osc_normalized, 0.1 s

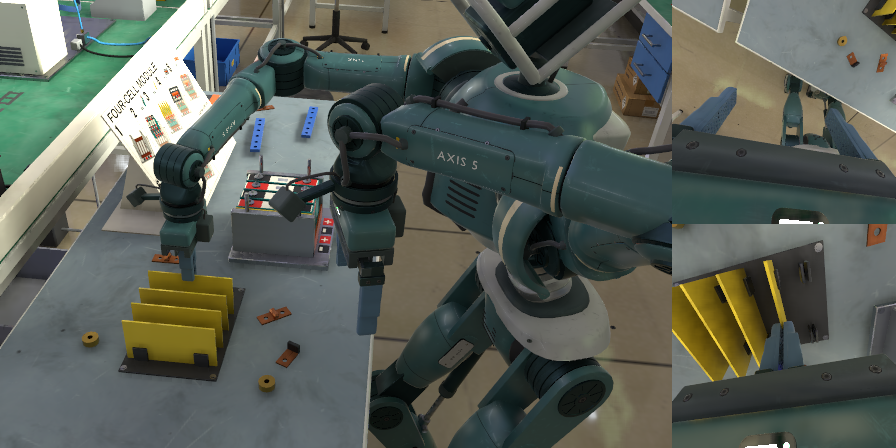R 533 -102 89, 1 0 -100, -27 -96 -1, 2. L 328 257 330, 0 0 -100, 0 -100 0, 110. Base. Camera 475 831 824, -17 -81 -57, -98 18 4

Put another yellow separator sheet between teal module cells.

[0.000, 0.000, 0.071, 0.000, 0.000, 0.000, 1.00, 0.000, 0.000, 0.000, 0.000, 0.000, 0.000, -1.00, 0.000, 0.000, 0.000]
